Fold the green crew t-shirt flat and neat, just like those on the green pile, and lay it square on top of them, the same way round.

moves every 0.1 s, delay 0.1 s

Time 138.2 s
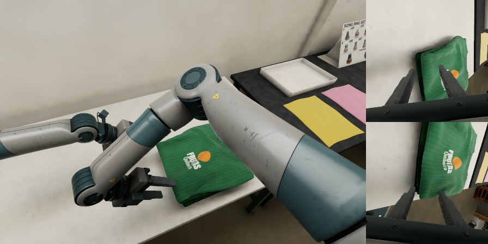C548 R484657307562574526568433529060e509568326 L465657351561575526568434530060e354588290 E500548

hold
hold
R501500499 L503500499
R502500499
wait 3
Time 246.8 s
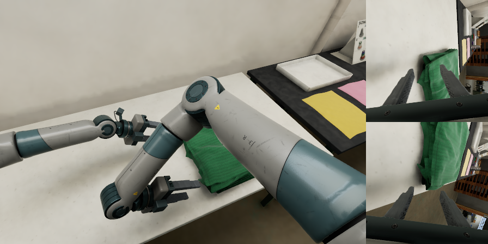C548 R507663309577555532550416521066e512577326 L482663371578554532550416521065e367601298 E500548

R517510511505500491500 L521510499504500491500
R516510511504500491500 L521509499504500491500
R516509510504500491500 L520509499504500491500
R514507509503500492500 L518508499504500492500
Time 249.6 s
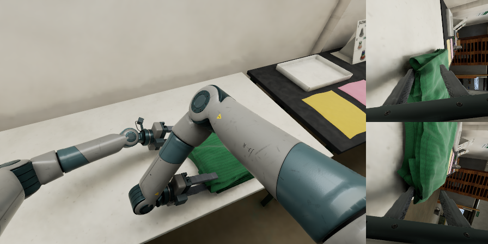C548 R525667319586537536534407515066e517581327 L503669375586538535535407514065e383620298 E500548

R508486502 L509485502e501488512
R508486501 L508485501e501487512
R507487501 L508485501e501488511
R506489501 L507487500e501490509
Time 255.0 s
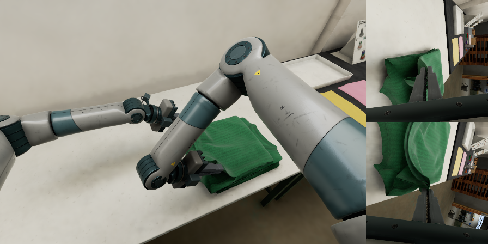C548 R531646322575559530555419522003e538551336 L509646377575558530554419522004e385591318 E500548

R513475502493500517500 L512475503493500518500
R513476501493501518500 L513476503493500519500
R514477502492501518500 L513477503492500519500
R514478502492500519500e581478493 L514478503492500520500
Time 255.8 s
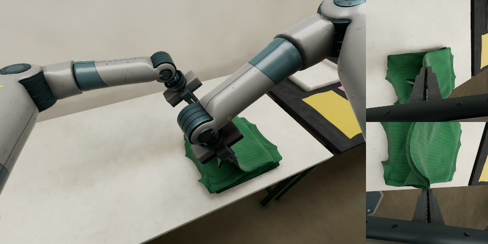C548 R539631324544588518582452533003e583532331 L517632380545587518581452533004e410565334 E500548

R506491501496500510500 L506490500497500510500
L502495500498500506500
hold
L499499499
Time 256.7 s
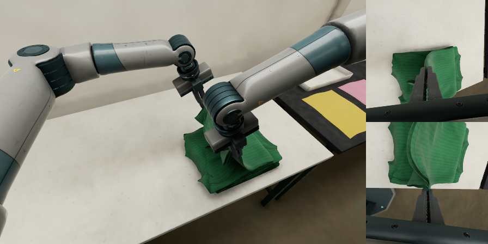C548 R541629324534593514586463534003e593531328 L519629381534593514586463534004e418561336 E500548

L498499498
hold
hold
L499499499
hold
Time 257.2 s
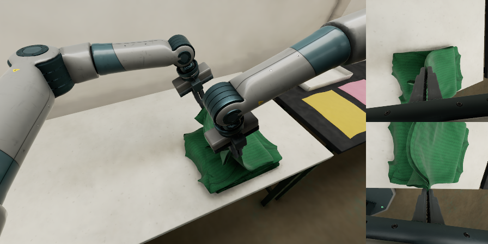C548 R541629324534593514586463534003e593531328 L518629380534593514586463534004e417561336 E500548

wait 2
B502495500
B505487500
R501500499 B508478500
B511470500
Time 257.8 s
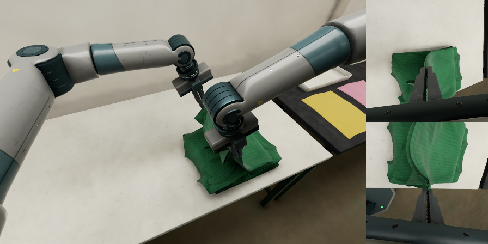C548 R542628325535593514586462534003e596531329 L519628381535593514586462534004e420561337 E500548

B515461500
B517454499
B519448499
B521444500
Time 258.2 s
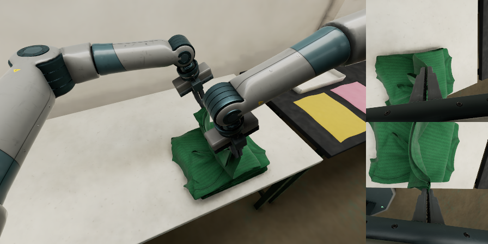C548 R541629324535593514586463534003e597531329 L519629381535593514586463534004e421561338 E500548

B523440500
B524437499
B525434499
B525434499
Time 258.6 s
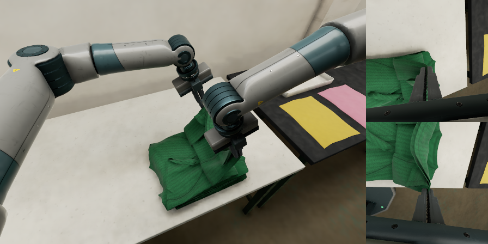C548 R541629324534593514586463534003e597531329 L518629381535593514586463534004e421561338 E500548

B524435499
B523437499
B522440499
B521444499
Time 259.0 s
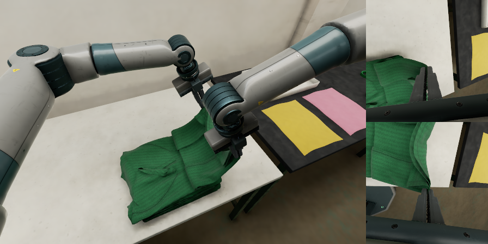C548 R541629324534593514586463534003e596531329 L518629380534593514586463534004e420561337 E500548

B519449499
B517456500
B514463500
B511471500
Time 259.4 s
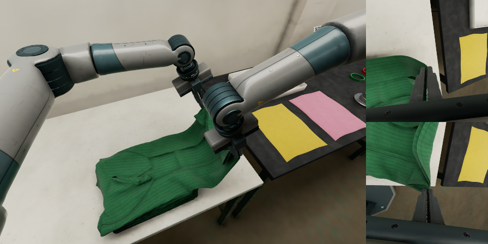C548 R540629324534593514586463534003e594531328 L518629380534593514586463534004e418561337 E500548

B508479500
B504488500
hold
hold
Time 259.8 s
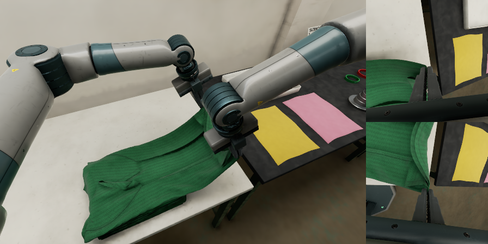C548 R540629324534593514586463534003e592531328 L518629380534593514586463534004e416561336 E500548

hold
hold
hold
hold
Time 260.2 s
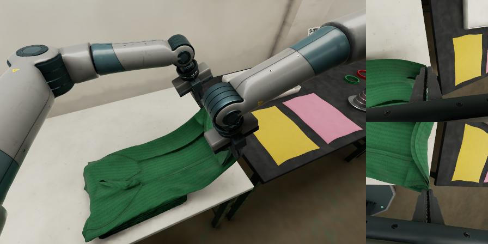C548 R541629324535593514586463534003e594531328 L518629381535593514586463534004e418561337 E500548

hold
hold
hold
hold
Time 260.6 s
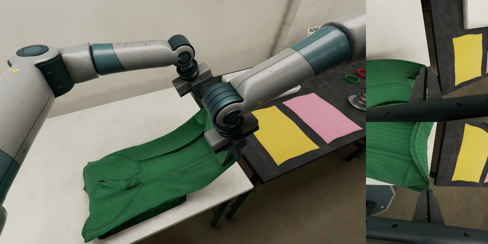C548 R541629324534593514586463534003e593531328 L518629380534593514586463534004e417561336 E500548

hold
hold
R504503500 L503503500
R508507502 L507507502
R513513505 L513514505500500501500
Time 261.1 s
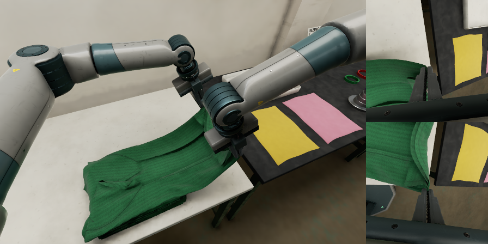C548 R542629324534593514586463534003e594532328 L519629381534593514586463534004e418562337 E500548

R518518508500500501500 L518519508
R521522509499499502500 L521523509500500502500
R522525509 L522524509
R520526509 L521525509500500502500
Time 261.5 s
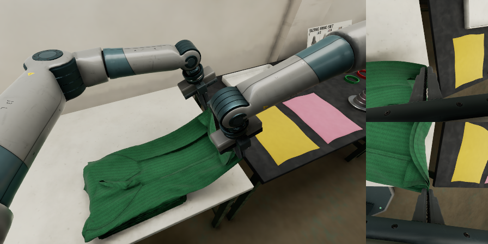C548 R547636327533593513587464535003e602537326 L524636383533593513587464535004e427566337 E500548

R519527509500500501500 L519526508
R517527508500500502500 L517526508500499501500
R517528508 L516528508500499501500
R516529507500500502500 L515529508500499502500
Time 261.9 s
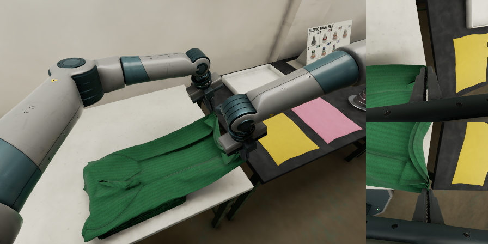C548 R553645330532594512587466535003e608543323 L531645386532594513587466535004e436571337 E500548

R515529507500500502500e513519494 L515529507500500502500
R515530506e511518495 L514530506
R513529506500500502500 L513529506500500501500
R510525505 L510525505500500501500
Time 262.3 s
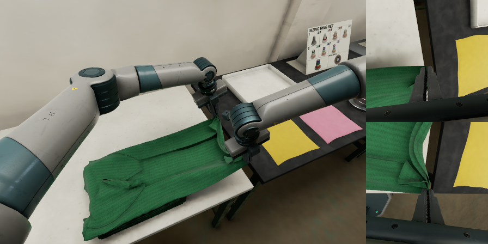C548 R559655333530595512588468535003e612550322 L536655389530595512588468535004e445577336 E500548

R507519503 L507519503500500501500
R504511502 L503511501
hold
hold
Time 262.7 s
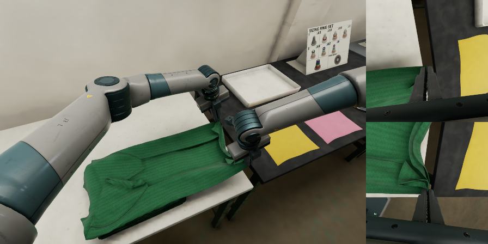C548 R561661334529595512588469536003e613553321 L538661390529595512588469535004e450580334 E500548

L499499499
hold
hold
hold
hold
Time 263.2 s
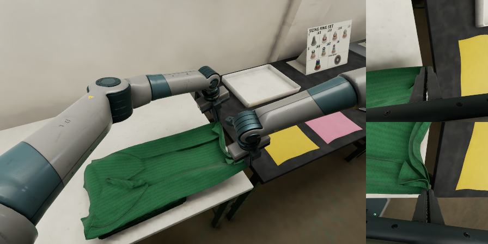C548 R561662334529595512588469536003e614553321 L538662391529595512588469535004e450581334 E500548

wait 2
R498504499499500502500 L498504499499500501500
R498510499498500503500 L498509499498500503500
R498517499498500505500 L498517498498500505500
R498522498498500506500 L498521498498500506500
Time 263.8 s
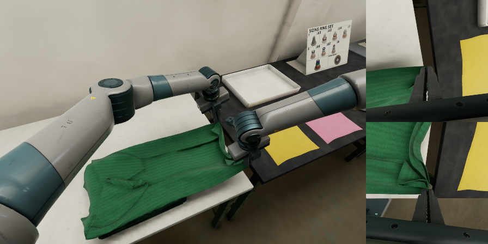C548 R561664334526596510589472536003e615555320 L538664391526596510589472536004e453582334 E500548

R498525497497500507500 L497525498498500507500
R498525497497500507500 L497525498498500507500
R497525497497500507500e511523491 L496525499498499507500
R497525498498500507500e513529488 L497525499498499507500
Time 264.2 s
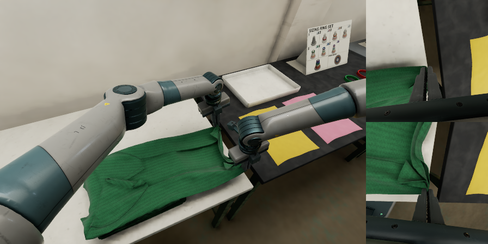C548 R560673334519598507591480537003e618561318 L537673391519598507591479537004e462585331 E500548

R497523498498500506500e512526489 L497522499498500506500
R498518499499500505500 L497518498498500505500
R498511499 L497511497
R498505499500500502500
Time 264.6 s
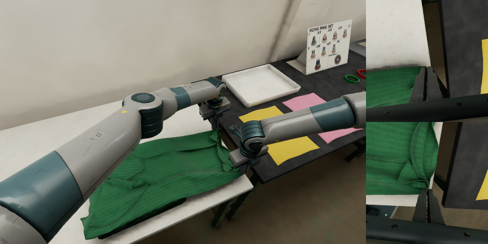C548 R559679334513599505592486537003e620568315 L537680391514599505592486537004e472588326 E500548

hold
hold
hold
hold
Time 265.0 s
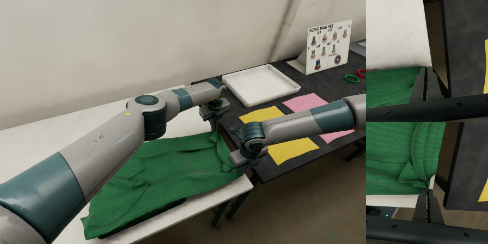C548 R560680334513599505592486537003e621568315 L537680391513599505592486537004e473588326 E500548

hold
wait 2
L497497497
hold
hold
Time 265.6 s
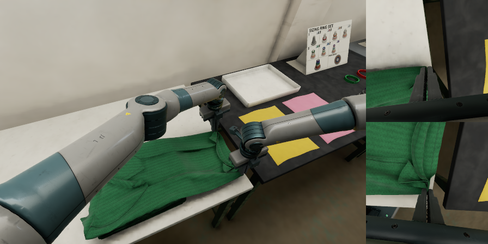C548 R560680334513599505592486537003e621568315 L537680391513599505592486537004e472588327 E500548

hold
hold
R500499499500500500532 L499498498500500500531
hold
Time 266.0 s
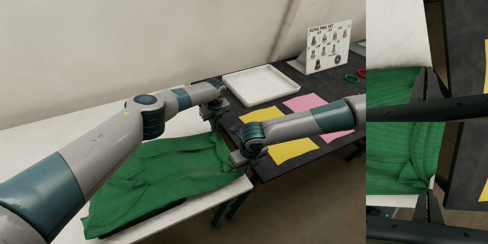C548 R560680334513599505592486537012e621568315 L537680391513599505592486537016e472588327 E500548

hold
hold
hold
R500496499500500499500 L499496498
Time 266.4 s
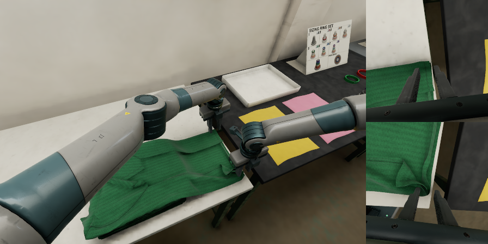C548 R560680334512599505592487537035e621568314 L537680391513599505592486537035e473588326 E500548

R501492499501500498500 L500491498501500499500
R502485499501500497500 L501484499502500497500
R502479499501500496500 L501478499e482488509
R501474499501500496500 L500474498502500496500e481485511
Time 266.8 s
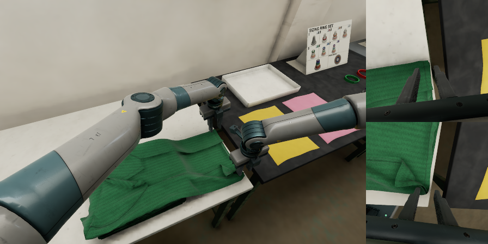C548 R560676334515599506592484537035e621566315 L537676391515599506591484537035e468586329 E500548

R499472499501500497500 L499473498e484484509
R499472499501500497500 L499472497
R499473499 L498472497500500498500
R498473498501500498500 L497471498
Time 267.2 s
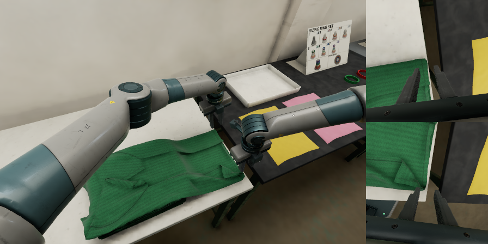C548 R561668334518598507591481537035e621560315 L538668391517598508591481537035e462581332 E500548

R497472498 L496472498500500498500
R495474498 L496474497
R496478498 L495478497
R497485498 L496484497
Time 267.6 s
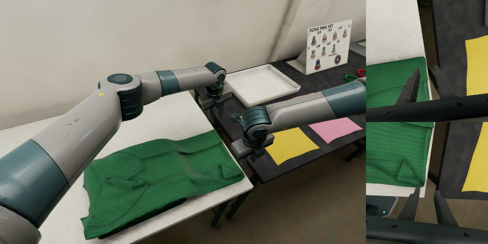C548 R560659333519598508591479537035e622556315 L537660390519598508591480537035e457577334 E500548

hold
hold
hold
hold
hold
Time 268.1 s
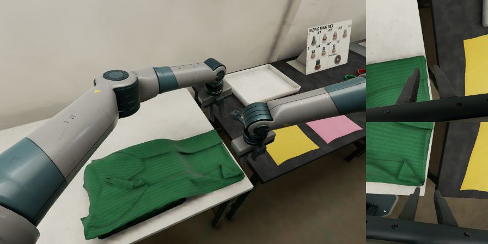C548 R559658333519598508591479537035e622554315 L536657390519598507591480537035e456576334 E500548

hold
L499499499
hold
hold
L499499499
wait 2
R494500496500500500465 L497498499
R489502493499500501500 L494497498
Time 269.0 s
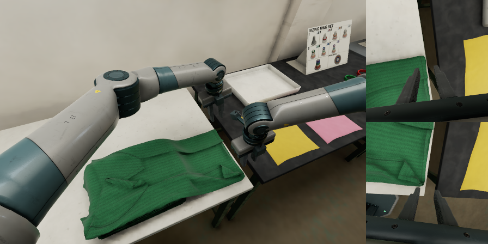C548 R559658333519598508591480537018e621555315 L536658390519598507591480537035e456576334 E500548

R481506489499500503500 L490495498500500501500
R476510486498500504500 L486494498
R472514483498500505500 L484493498500501502500
R470517482498500506500 L481492498499501502500
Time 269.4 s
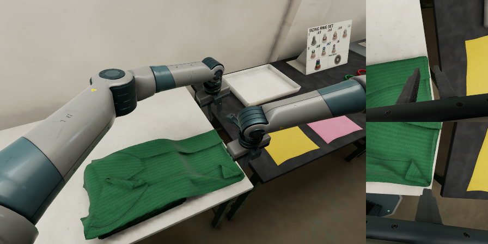C548 R553661329515599506591483537000e618558318 L533656390518598507591481537035e453575335 E500548

R471519483498500507500e488517507 L480492497499500503500
R474521485497500507500e490519505 L479491497
R476523488498500506500e490520505 L480491497499500502500
R479526489498500505500 L479491498499500502500e489492503
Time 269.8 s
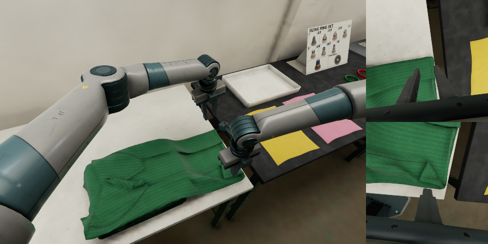C548 R544668325508600503592491537000e615564320 L527654390515599507591483537035e447573336 E500548

R481529491498500505500 L480491497499500503500
R483532492498500505500 L479491498499500503500
R486530494498500505500 L479491497
R489526496499500504500 L479491497499500502500
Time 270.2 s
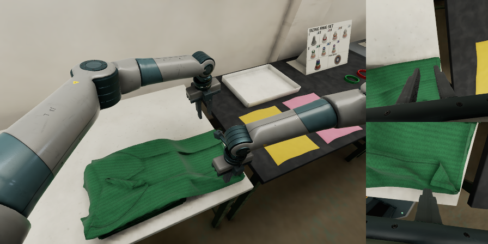C548 R539678322503600500593497537000e612572320 L520651389512599506592486537035e443570337 E500548

R495520502 L479491497499500502500
R500515507500500502500 L480492497499500503500
R504509513 L481492498
R507505516 L483493498499500502500
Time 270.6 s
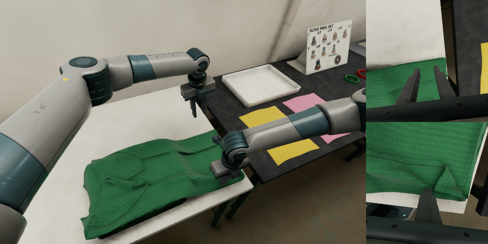C548 R538684324501600500593499538000e612576320 L514649389510599505592489537035e438568337 E500548

R508502517 L486494498499500502500
R508500518 L489495498
R509499519
R509498520
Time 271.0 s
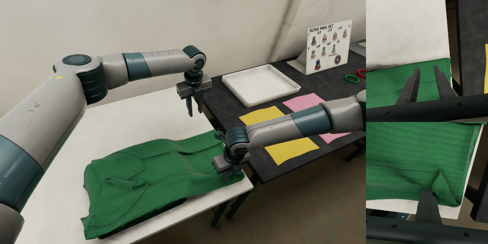C548 R541685330500600500593500538000e613575319 L510648389508600504592491537035e436567338 E500548

R510498520
R510499520
R510499519
R509499519
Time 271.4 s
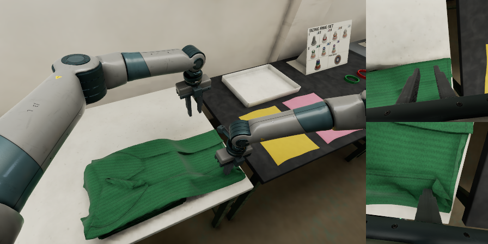C548 R544684337500600500593500538000e615573318 L510648389508600504592491537035e435567338 E500548

R509499519
R510499520
R510499520
R510498519
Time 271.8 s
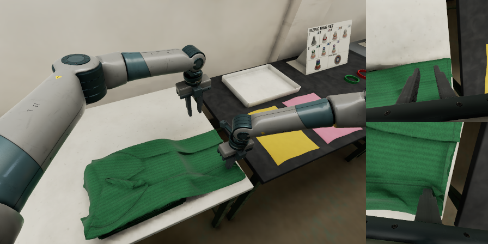C548 R548684344500600500593500537000e615572318 L510648389508600504592491537035e435567338 E500548

R509498519e497495503
R508498517
R508496517
R508492515
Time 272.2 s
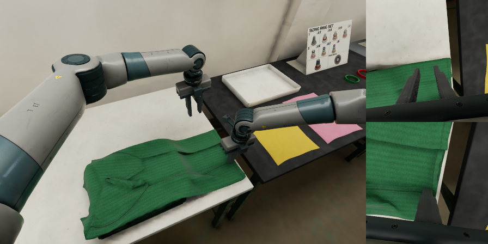C548 R551684350500600500593500538000e615571318 L510648389508600504592491537035e435567338 E500548

R507485514
R506478511
R504471506
R501467500
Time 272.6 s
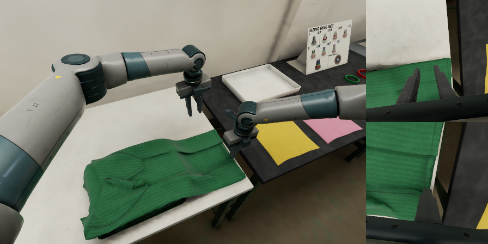C548 R553678354500600500593500537000e617567318 L510647389508600504592491537035e435567337 E500548

R500463493
R500459489
R500457484
R500457481
